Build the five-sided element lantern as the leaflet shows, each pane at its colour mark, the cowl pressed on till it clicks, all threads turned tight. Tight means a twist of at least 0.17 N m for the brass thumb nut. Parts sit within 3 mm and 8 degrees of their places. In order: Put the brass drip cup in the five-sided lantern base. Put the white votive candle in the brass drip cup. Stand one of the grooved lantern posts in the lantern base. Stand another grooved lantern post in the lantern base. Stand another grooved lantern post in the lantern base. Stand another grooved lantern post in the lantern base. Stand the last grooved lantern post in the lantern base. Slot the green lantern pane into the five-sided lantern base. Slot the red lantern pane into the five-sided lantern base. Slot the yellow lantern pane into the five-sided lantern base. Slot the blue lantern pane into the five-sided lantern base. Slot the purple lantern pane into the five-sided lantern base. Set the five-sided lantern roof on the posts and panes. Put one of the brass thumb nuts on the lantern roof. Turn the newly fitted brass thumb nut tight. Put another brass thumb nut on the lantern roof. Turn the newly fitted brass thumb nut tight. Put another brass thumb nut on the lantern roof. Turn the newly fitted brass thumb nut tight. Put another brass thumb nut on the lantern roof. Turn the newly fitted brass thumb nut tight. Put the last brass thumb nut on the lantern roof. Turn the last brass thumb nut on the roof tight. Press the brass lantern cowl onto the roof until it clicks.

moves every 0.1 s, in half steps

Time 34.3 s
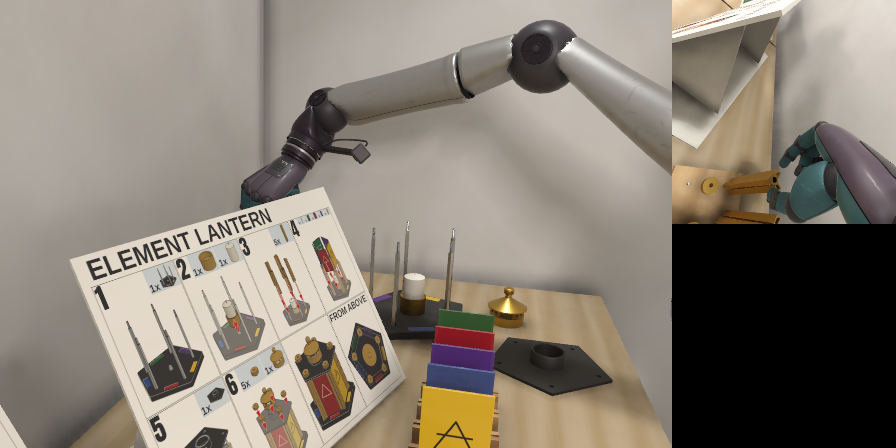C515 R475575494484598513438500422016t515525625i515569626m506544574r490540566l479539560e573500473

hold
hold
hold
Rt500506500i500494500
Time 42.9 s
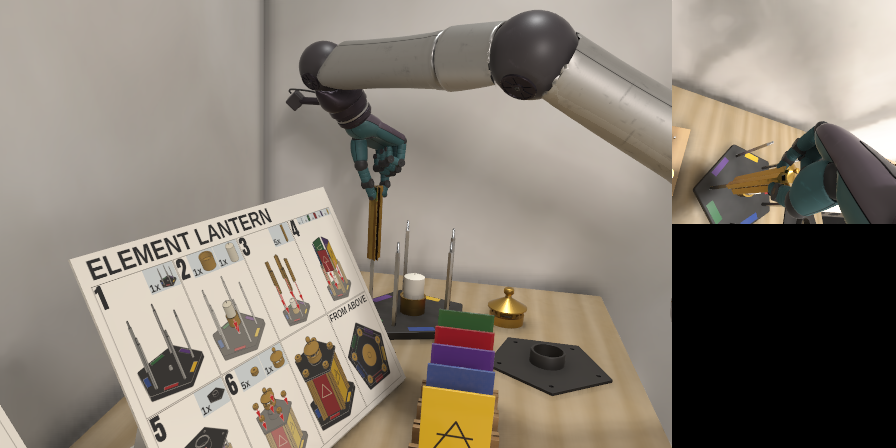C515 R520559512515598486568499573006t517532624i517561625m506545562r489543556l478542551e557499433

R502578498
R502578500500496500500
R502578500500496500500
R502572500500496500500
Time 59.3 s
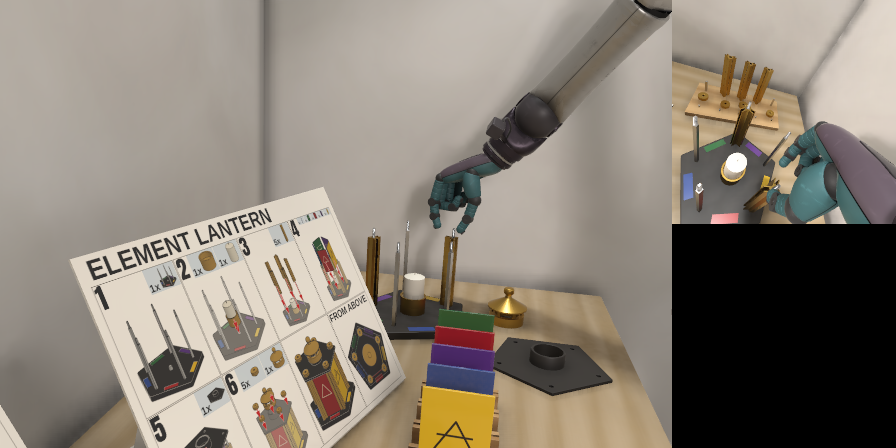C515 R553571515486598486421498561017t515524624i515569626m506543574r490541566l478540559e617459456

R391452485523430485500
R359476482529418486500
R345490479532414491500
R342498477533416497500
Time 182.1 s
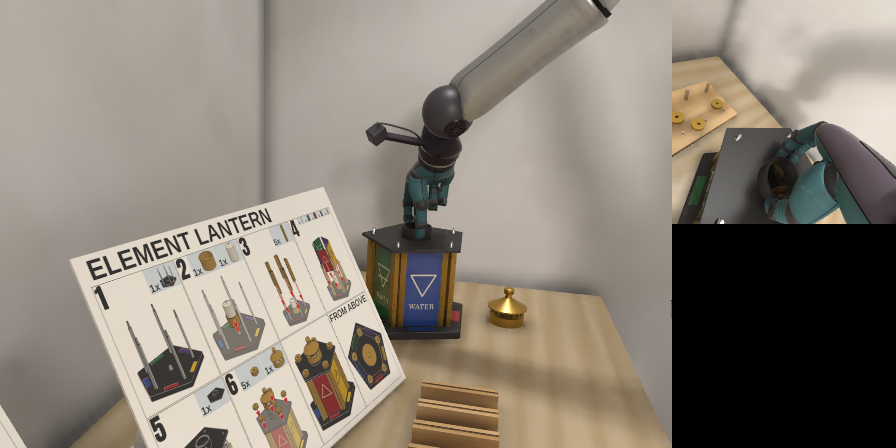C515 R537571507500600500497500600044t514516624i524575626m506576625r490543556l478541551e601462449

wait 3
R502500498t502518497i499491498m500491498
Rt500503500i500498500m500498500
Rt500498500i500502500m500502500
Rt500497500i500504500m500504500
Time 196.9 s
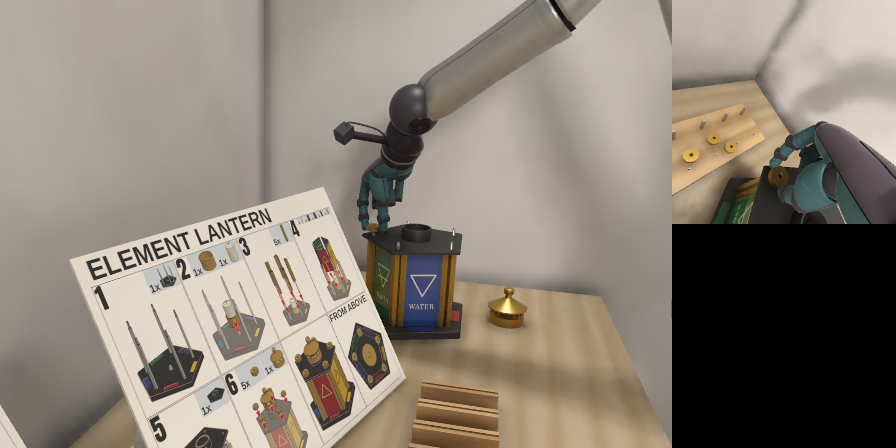C515 R520572512500600500476500597003t504535624i528560626m507545569r490542562l478541556e594467455

Rt509506499i495492497
Rt509506498i495492496
Rt510507497i494492496
Rt510507497i494491496
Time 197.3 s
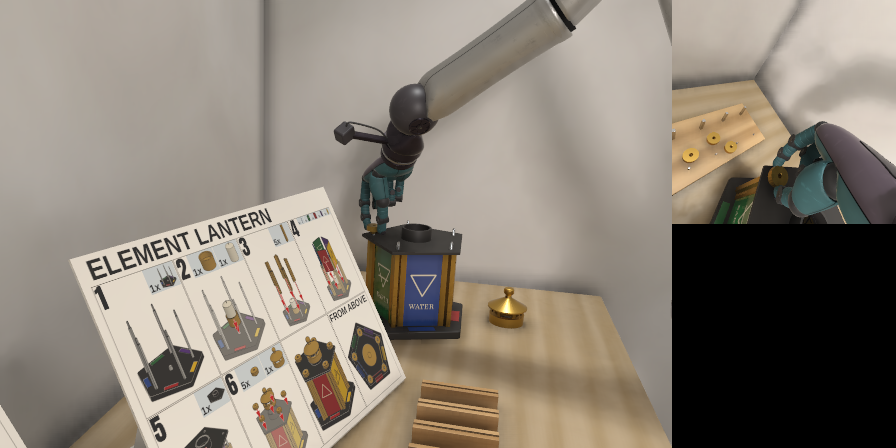C515 R520572512500600500476500597007t509532624i523563625m507545569r490542562l478541556e594467455

Rt509508497i494491497
Rt508509497i495490497
Rt507510497
Rt503500500i498499500m500500501
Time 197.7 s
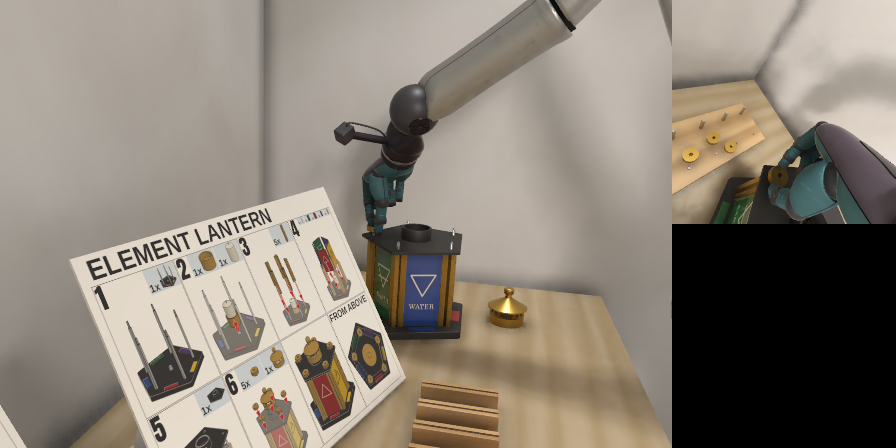C515 R520572512500600500476500597009t516530624i516564625m507545569r490542562l478541556e594467455

Rt501497500i499502500
Rt500496500i499503500
Rt497497499i502502499
Rt491499500i508500500
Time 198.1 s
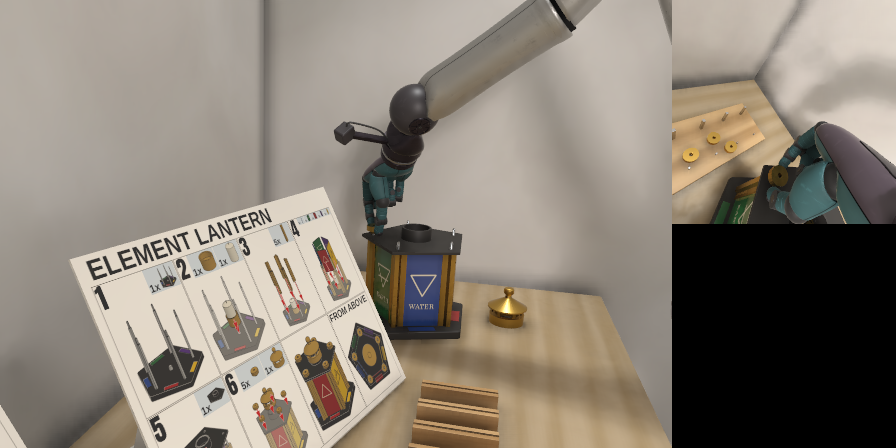C515 R520572511500600500476500597015t515526624i517567625m507545570r490542562l478541556e594467455

Rt487503500i513497500
R502500500t487506500i512494500
Rt494508500i507493499
Rt501509500i499492499
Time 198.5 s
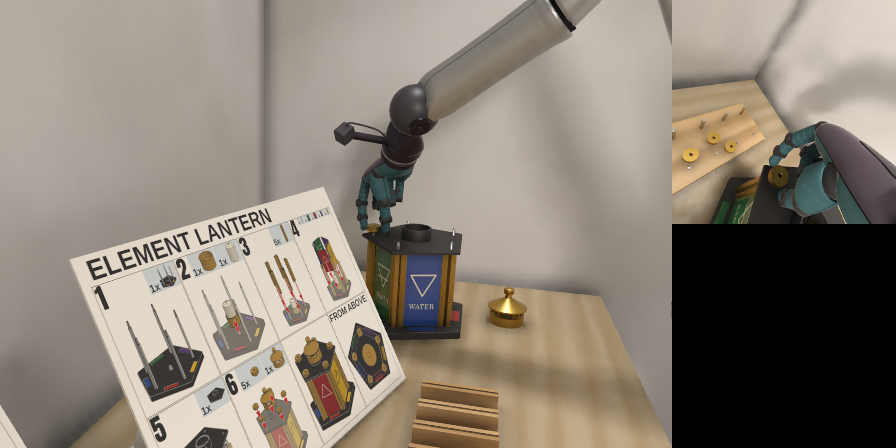C515 R520572512500600500476500597007t501531624i530562625m507545570r490542562l478541556e594467455

Rt507511499i495490498
Rt507510498i494489497
Rt508506499i495492497
Rt509505499i495492497
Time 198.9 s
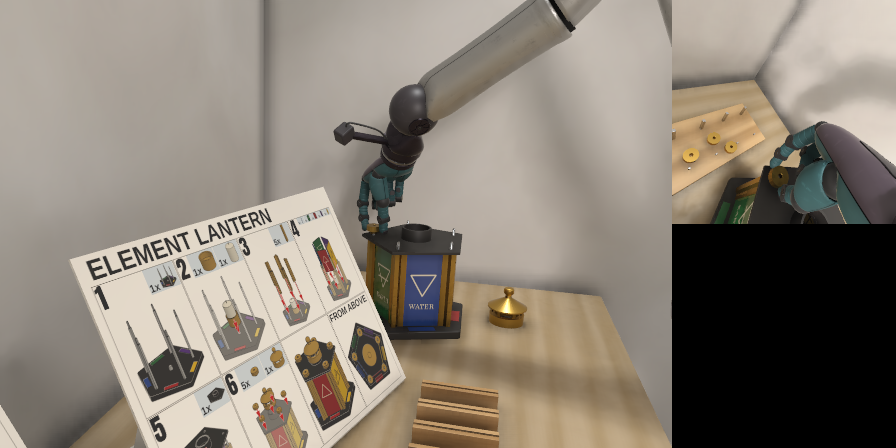C515 R520572512500600500476500597002t503536624i528560626m507545570r490542562l478541556e594467455

Rt510505499i495492497
Rt510506498i494492497
Rt510507498i494492497
Rt510508497i494491496
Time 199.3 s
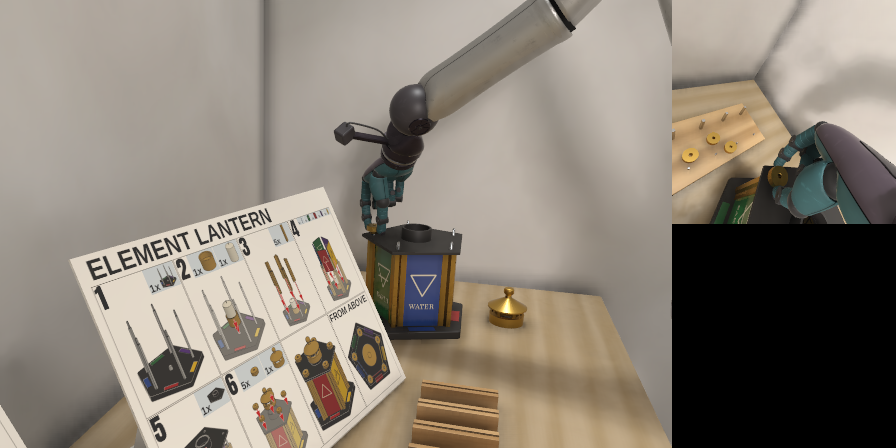C515 R520572512500600500476500597007t510531625i522563626m507545570r490542562l478541556e594467455

Rt509509497i495490496
Ri496490497
Rt506511497
Rt502498500i499501500
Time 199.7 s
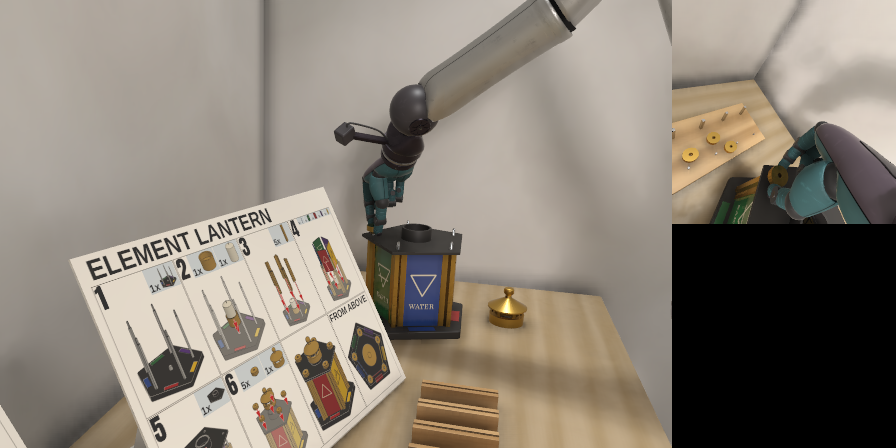C515 R520572512500600500476500597010t517530624i515564625m507545570r490542562l478541556e594467455

Rt501496500i500504500
Rt499496500i501503500
Rt494498500i506501500
Rt488502500i511498500
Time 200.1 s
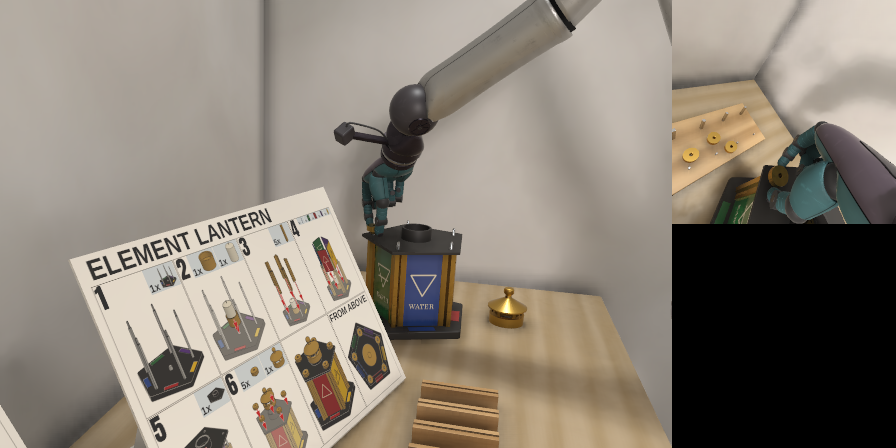C515 R520572512500600500476500597015t513526625i520567625m507545570r490542562l478541556e594467455

Rt486506500i513495500
Rt490507499i508494499
Rt498508499i502492499
Rt505509499i497490498
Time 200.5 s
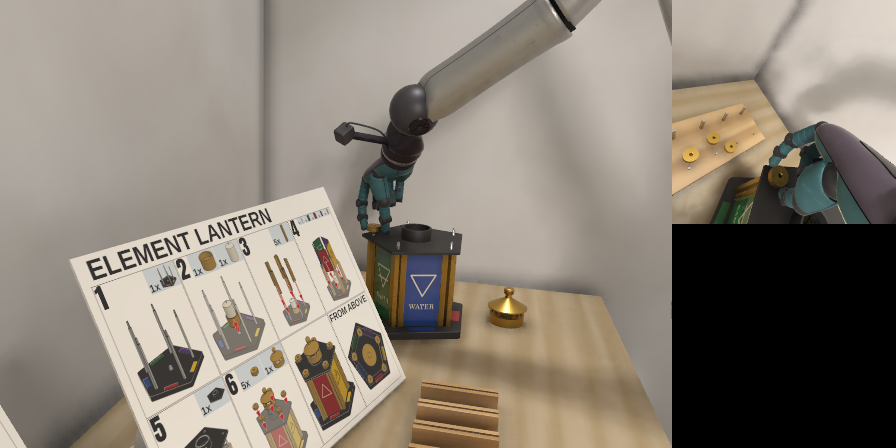C515 R520572512500600500476500597003t502534624i530560625m507545570r490542562l478541556e594467455

Rt508510499i495489498
Rt508506500i494492498
Rt508506499
Rt509506499i495492497
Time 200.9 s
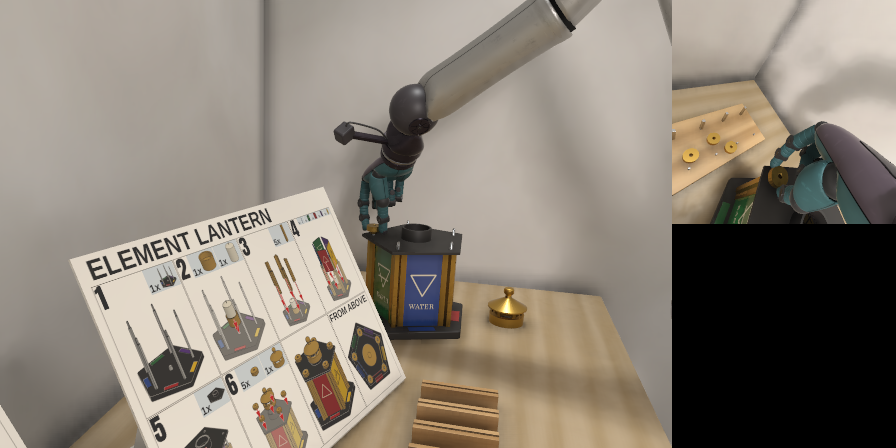C515 R520572512500600500476500597004t505534624i527561626m507545570r490542562l478541556e594467455

Rt509506498i494492496
Rt510507498i494492496
Rt510508497i494491496
Rt509509497i495490497
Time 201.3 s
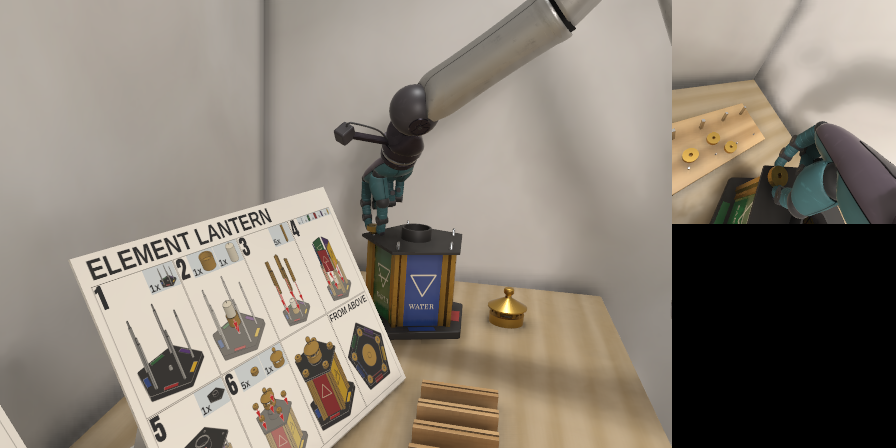C515 R520572512500600500476500597008t511531624i520564625m507545570r490542562l478541556e594467455

Rt508510497i495490497
Rt507510497
Rt503499500i498500500
Rt501496500i499503500
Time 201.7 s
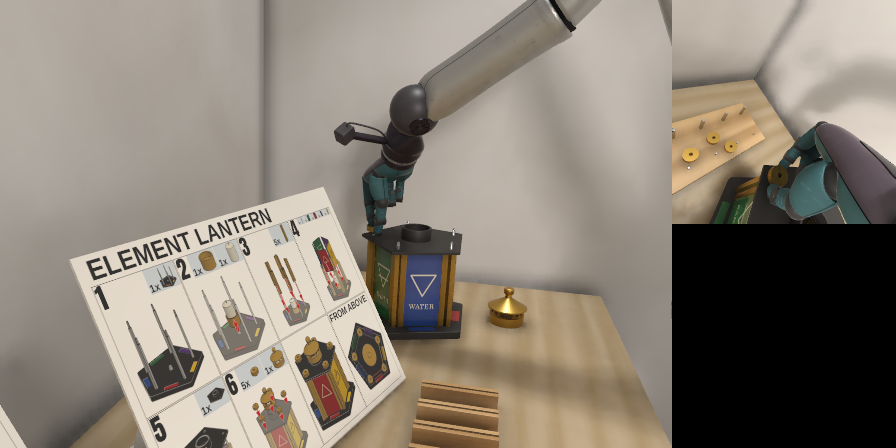C515 R520572512500600500476500597011t517529625i515565626m507545570r490542562l478541556e594467455

Rt500496500i500503500
Rt496497499i504502499
Rt490501500i510499500
Rt486504500i513496500
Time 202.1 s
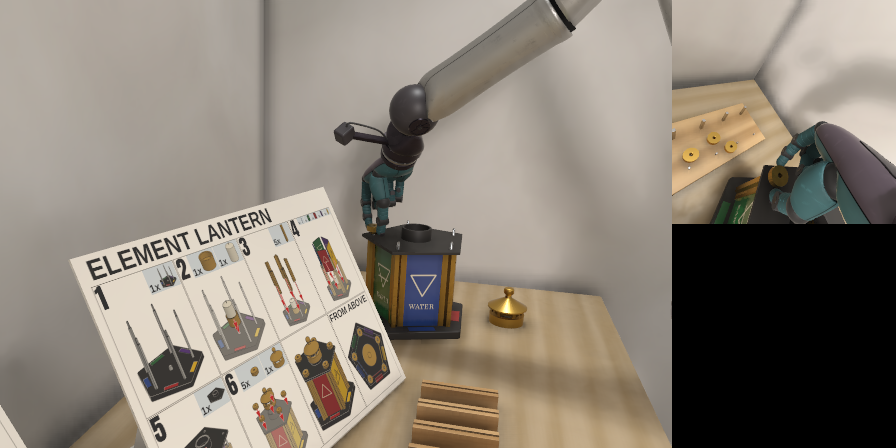C515 R520572512500600500476500597015t512526624i520567625m507545570r490542562l478541556e594467455

Rt488506500i512494500
Rt495507499i505493499
Rt503509499i498491498
Rt507511499i494490498
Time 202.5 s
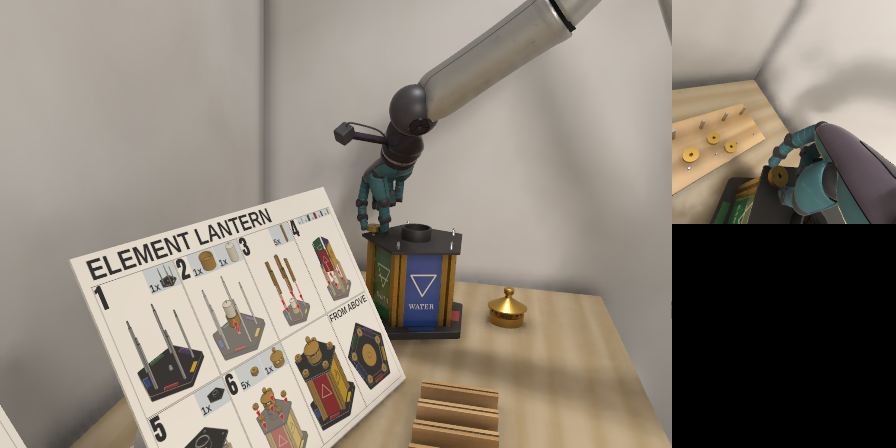C515 R520572512500600500476500597002t503535624i529559625m507545570r490542562l478541556e594467455

Rt508507500
Rt508506500i495492498
Rt509506499i495492497
Rt509506498i494492496
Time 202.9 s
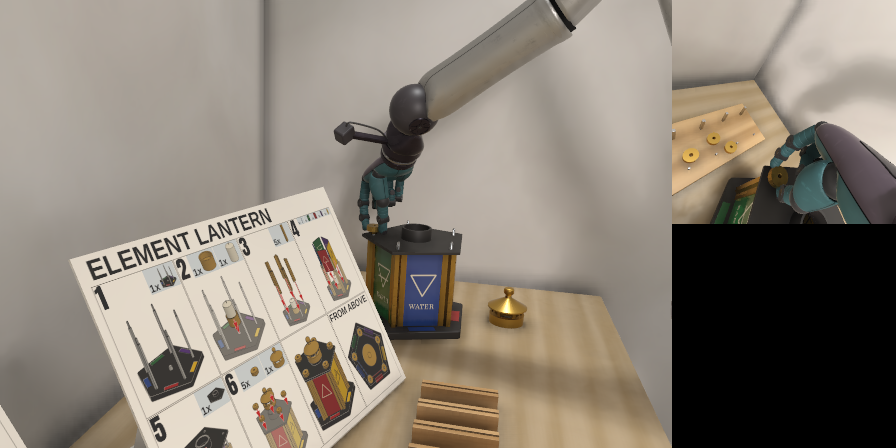C515 R520572512500600500476500597004t506533625i527561626m507545570r490542562l478541556e594467455

Rt510507498i494492497
Rt510507497i494492496
Rt509508497i494491497
Rt509509497i495490497
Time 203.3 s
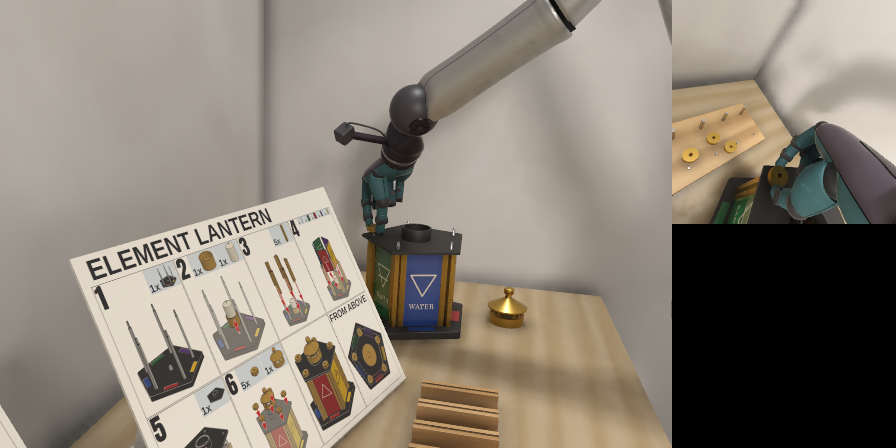C515 R520572512500600500476500597009t513530624i519564625m507545570r490542562l478541556e594467455

Rt507510497i497489497
Rt503500500i498499500
Rt501498500i498502500
Rt501496499i499503499
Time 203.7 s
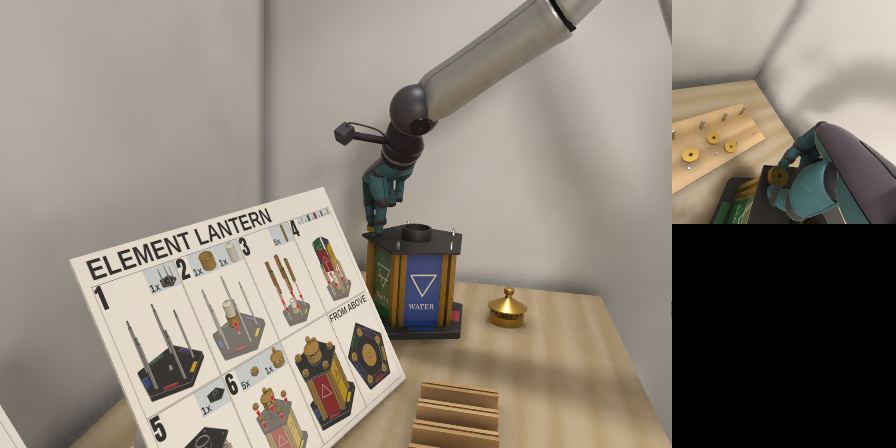C515 R520572512500600500476500597012t517528624i515566626m507545570r490542562l478541556e594467455

Rt498497499i501502499
Rt492499500i507501500
Rt487503500i512498500
Rt487506500i513494500
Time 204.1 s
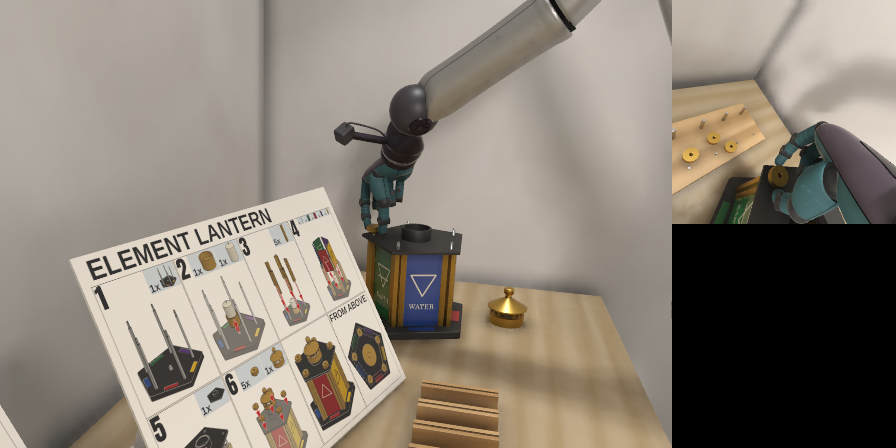C515 R520572512500600500476500597014t509527624i522567625m507545570r490542562l478541556e594467455

Rt492507500i508493500
Rt500508500i501492499
Rt506510499i496490498
Rt508510499i494489497
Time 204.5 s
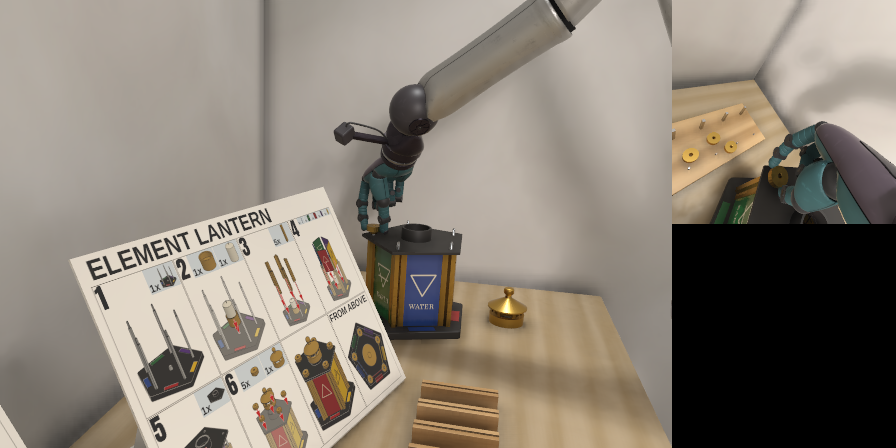C515 R520572512500600500476500597002t503535624i529559625m507545570r490542562l478541556e594467455

Rt508506500i494492498
Rt509506499
Rt509506499i494492497
Rt510506498
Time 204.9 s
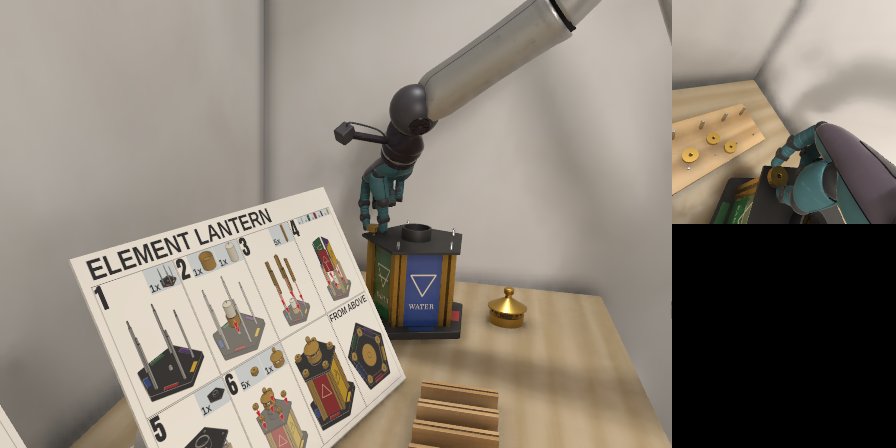C515 R520572512500600500476500597004t505534624i526562626m507545570r490542562l478541556e594467455

Rt510507498i494491496
Rt510508497i494491496
Rt510509497i494490496
Rt509510497
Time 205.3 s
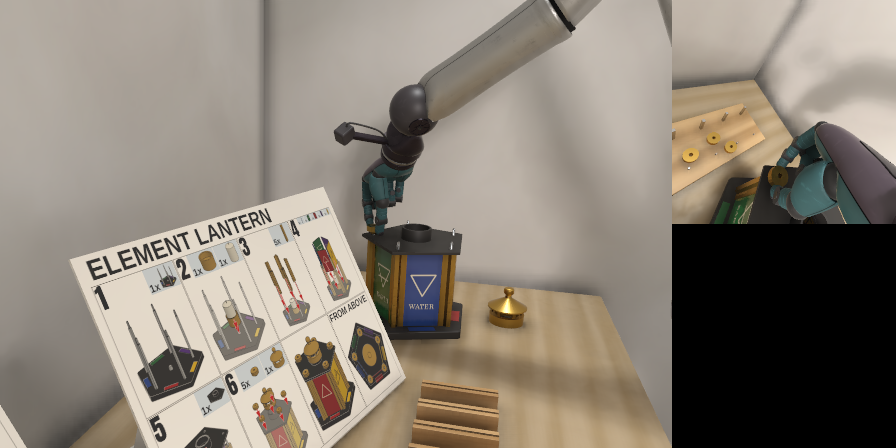C515 R520572512500600500476500597009t514530624i517564625m507545570r490542562l478541556e594467455

hold
Rt502499500i499500500
Rt501496500i499503500
Rt500496500i500503500
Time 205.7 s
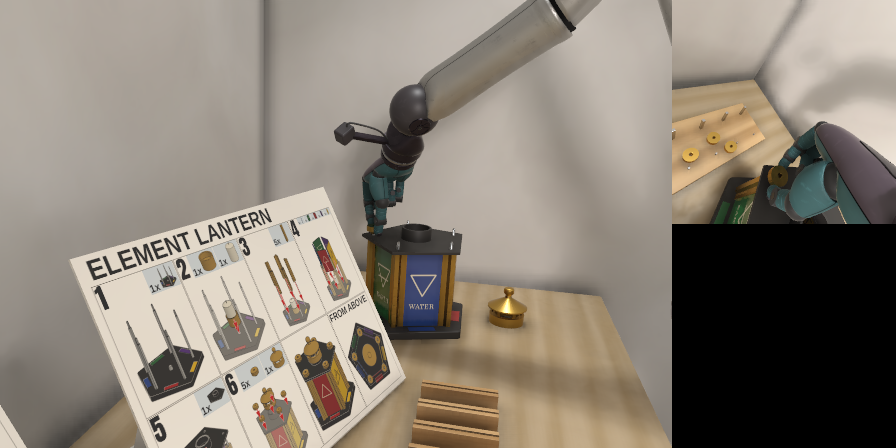C515 R520572512500600500476500597013t517527625i515566625m507545570r490542562l478541556e594467455

Rt495498499i504502499
Rt489501500i510499500
Rt486505500i513495500
Rt489507500i510493500
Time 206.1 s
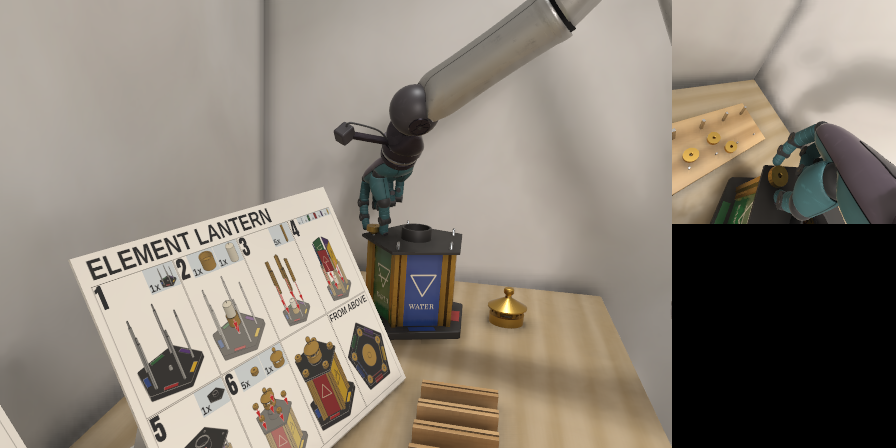C515 R520572512500600500476500597011t504529625i528564625m507545570r490542562l478541556e594467455

Rt497508499i504493499
Rt504509499i497491498
Rt508510499i495489498
Rt509506500i495491498
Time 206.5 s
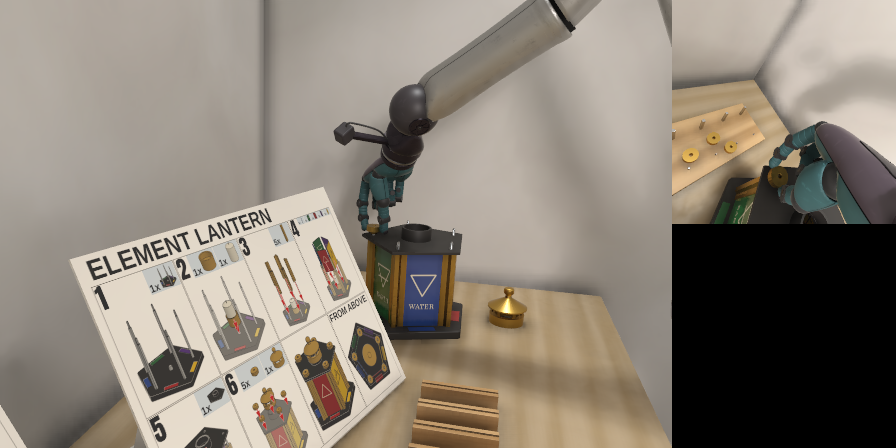C515 R520572512500600500476500597002t503535624i529559626m507545570r490542562l478541556e594467455

Rt508506499i495492497
R502500498t508506499i494492497
Rt509506498i494492496
Rt510506498i494492497
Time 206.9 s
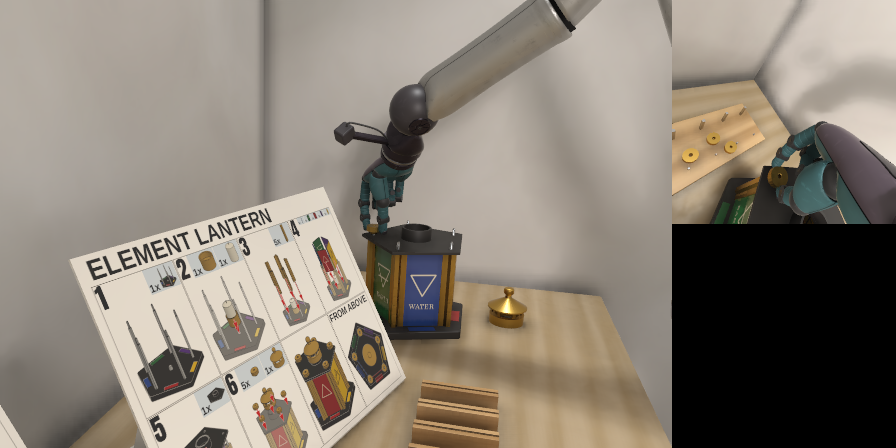C515 R520572512500600500476500597005t506533624i525562626m507545570r490542562l478541556e594467455

Rt511507498i494491497
Rt510508498i494491497
Rt510509497i495490496
Ri497489497
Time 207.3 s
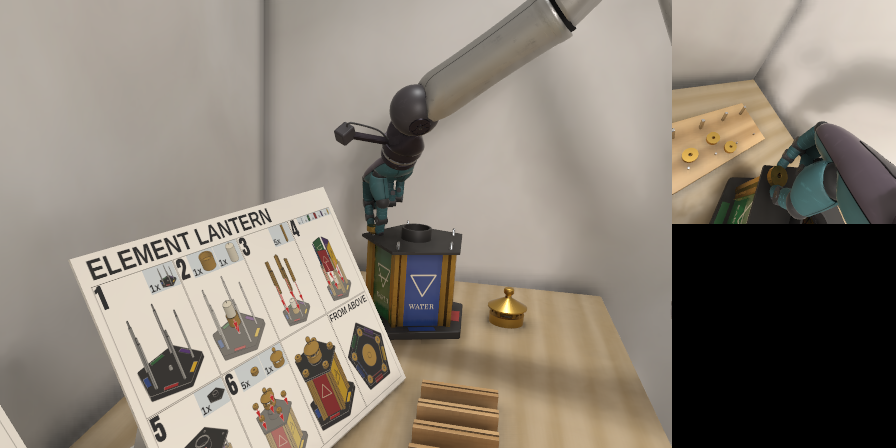C515 R520572512500600500476500597009t513530625i517564626m507545570r490542562l478541556e594467455

Rt504500499i498499499
Rt501497500i499502500
Rt501496500i500503500
Rt497497500i503502500
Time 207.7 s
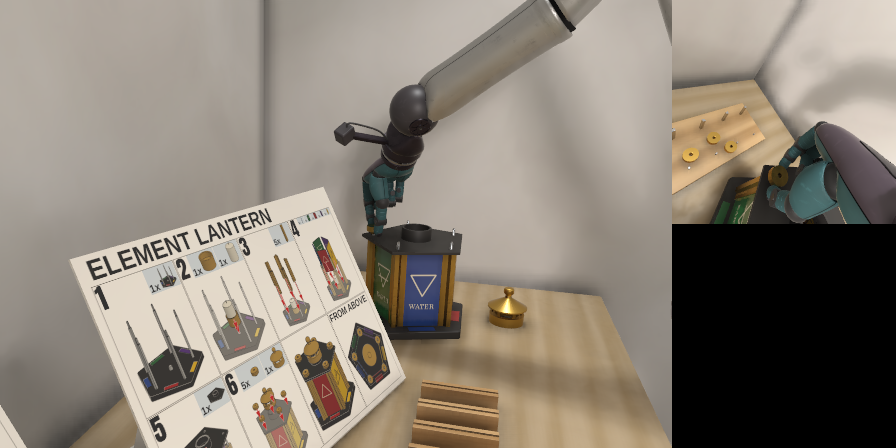C515 R520572512500600500476500597013t516527624i515567625m507545570r490542562l478541556e594467455

Rt492499500i509500500
Rt487504500i513497500
Rt487506500i512494500
Rt493507499i506493499
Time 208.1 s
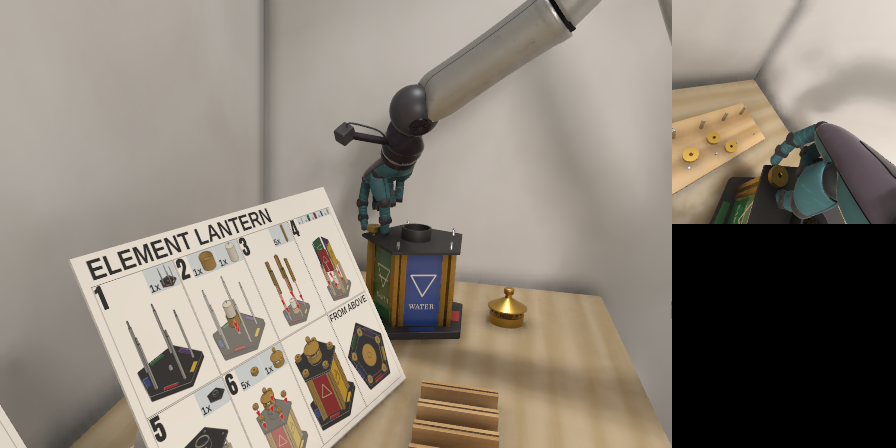C515 R520572512500600500476500597010t504529624i529564626m507545570r490542562l478541556e594467455

Rt501509499i499492498
Rt507511499i495490498
Rt508510499i494489497
Rt508506500i495492498
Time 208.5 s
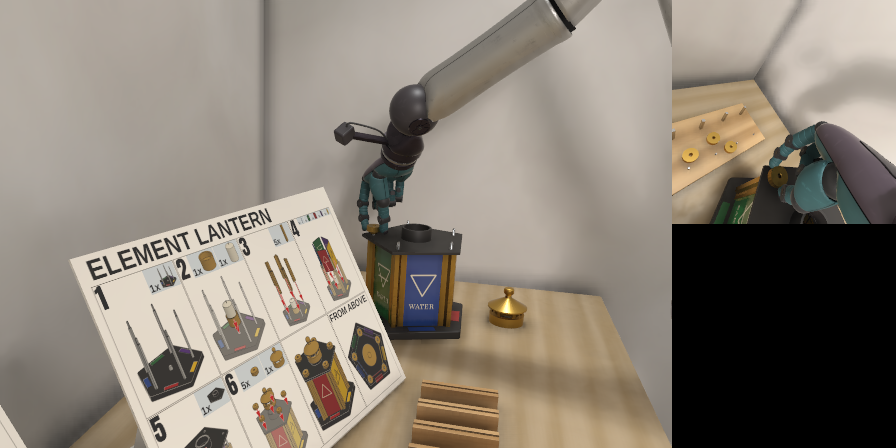C515 R520572512500600500476500597002t504536624i528560626m507545570r490542562l478541556e594467455

Rt509505499i495492497
Rt509505499i494492497
Rt510506498i494492497
Rt511507498i494491497
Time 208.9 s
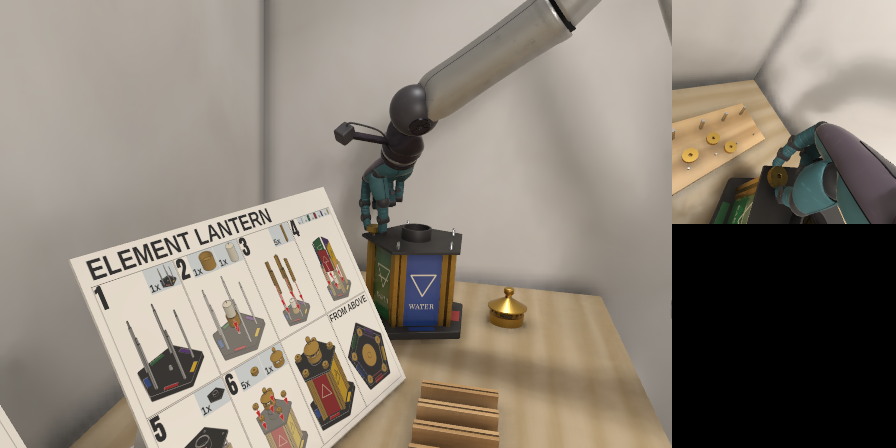C515 R520572512500600500476500597006t507532624i523563626m507545570r490542562l478541556e594467455

Rt510508497i494491496
Rt510509497i495490496
Rt509510497i497489496
Ri499489497
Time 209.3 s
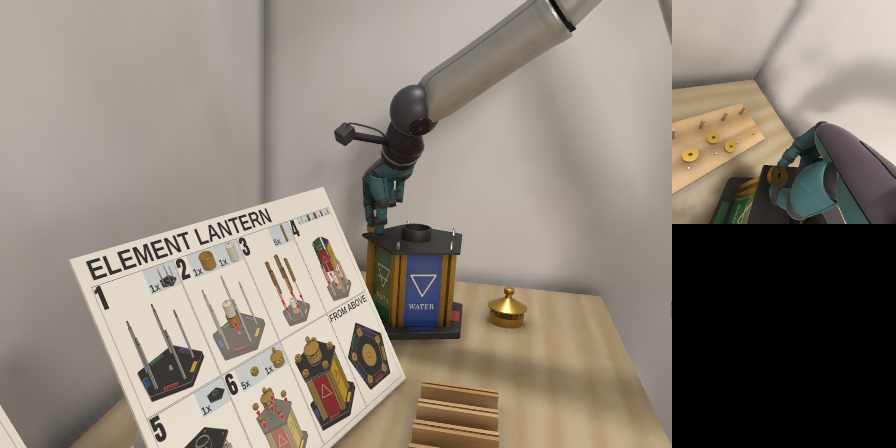C515 R520572512500600500476500597009t515530624i516564625m507545570r490542562l478541556e594467455

Rt502498500i498501500
Rt501496500i499504500
Rt499496500i501503500
Rt494498500i506501500
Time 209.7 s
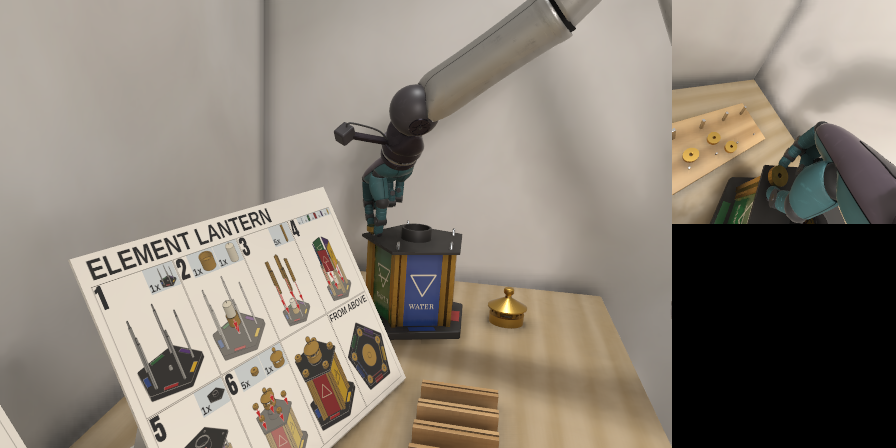C515 R520572512500600500476500597015t516526624i516567625m507545570r490542562l478541556e594467455

Rt488502500i511498500
Rt486505500i513495500
Rt491507499i509493499
Rt498508499i502492499
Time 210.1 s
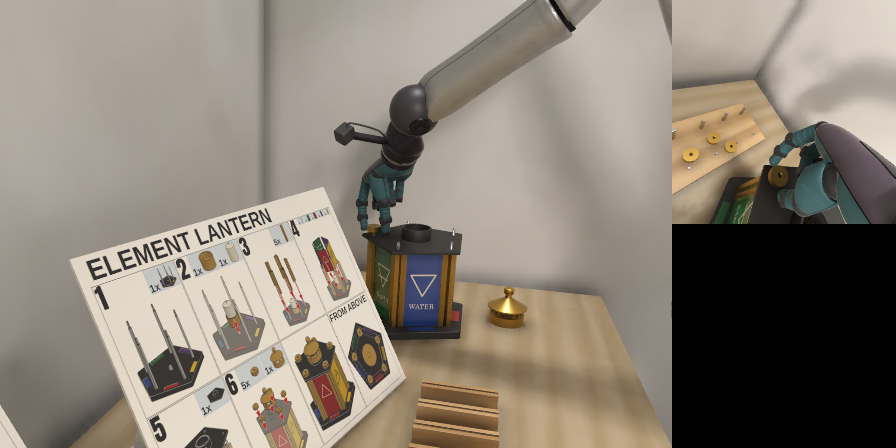C515 R520572512500600500476500597008t502530624i530563625m507545570r490542562l478541556e594467455

Rt505510499i496491498
Rt508510499i494489497
Rt509506500i495491498
Rt508506499i495492497
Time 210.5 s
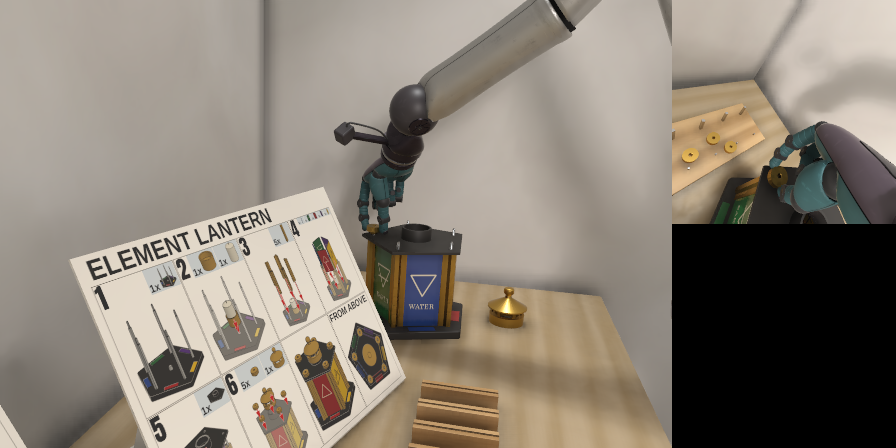C515 R520572512500600500476500597003t504535624i528560626m507545570r490542562l478541556e594467455

Rt509506499i495492497
Rt509506498i494492496
Rt510507498i494492497
Rt511507498i494491497
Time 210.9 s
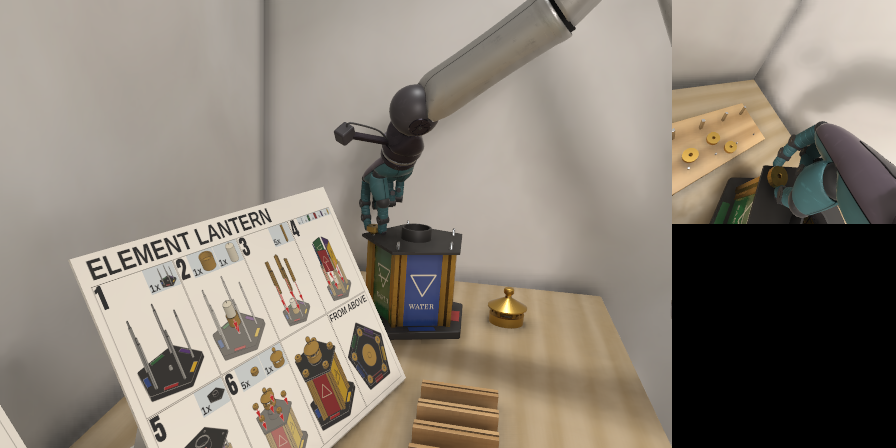C515 R520572512500600500476500597007t508532624i523563626m507545570r490542562l478541556e594467455

Ri494490497
Rt509509497i495490497
Rt508510497
Rt503499499i498500499
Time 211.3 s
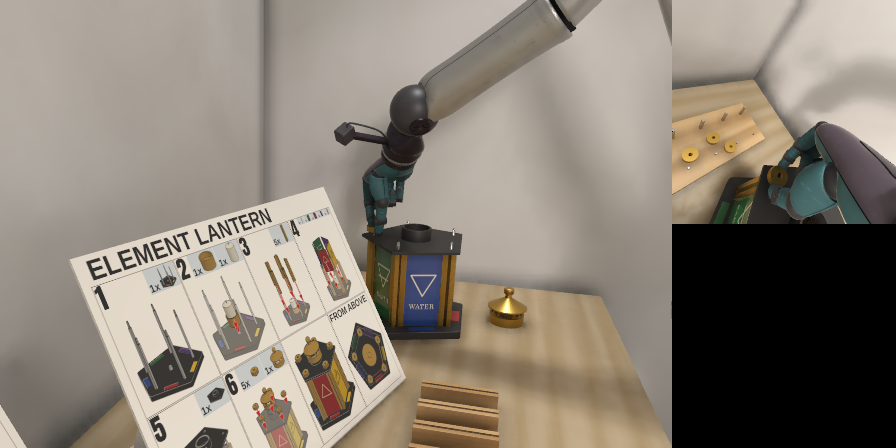C515 R520572512500600500476500597010t516530625i515564626m507545570r490542562l478541556e594467455

Rt502496499i499503499
Ri500503500
Rt496497500i504502500
Rt490500500i510499500
